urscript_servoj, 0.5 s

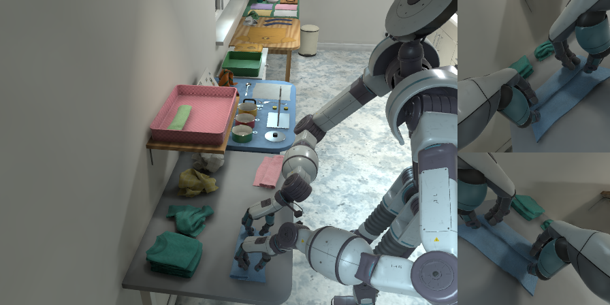R joints 53 14 -83 105 -3 -86 77, 526 186 785, 12 -1 -99, 98 14 12, 18, tips 21 39 153, 30 77 155, 6 77 154. L joints 17 68 -39 118 16 -38 52, 527 350 782, 12 1 -99, -97 21 -12, 19, tips 21 -38 153, 30 -77 154, 6 -77 155. Torso joints 535. Base. Camera 456 1285 1892, 13 -82 -56, -99 -15 -1
servoj([0.9273, 0.2365, -1.4549, 1.8253, -0.0512, -1.5004, 1.3365]) # right
rq_move(216) # right
set_thumb([0.021, 0.039, 0.153]) # right
set_index([0.030, 0.077, 0.155]) # right
set_middle([0.006, 0.077, 0.154]) # right
servoj([0.2938, 1.1910, -0.6812, 2.0509, 0.2715, -0.6711, 0.9031]) # left
rq_move(215) # left
set_thumb([0.021, -0.038, 0.153]) # left
set_index([0.030, -0.077, 0.154]) # left
set_middle([0.006, -0.077, 0.155]) # left
set_torso([0.535])
set_base([0.000, 0.000, 0.0000])

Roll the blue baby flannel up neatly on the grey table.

servoj([0.9451, 0.2328, -1.4361, 1.8343, 0.0201, -1.5249, 1.3166]) # right
rq_move(202) # right
set_thumb([0.021, 0.035, 0.153]) # right
set_index([0.030, 0.080, 0.155]) # right
set_middle([0.006, 0.081, 0.154]) # right
servoj([0.3443, 1.2089, -0.7054, 2.0601, 0.3741, -0.7054, 0.8556]) # left
rq_move(200) # left
set_thumb([0.021, -0.035, 0.154]) # left
set_index([0.030, -0.080, 0.155]) # left
set_middle([0.006, -0.080, 0.155]) # left
set_base([0.000, 0.000, -0.0001])
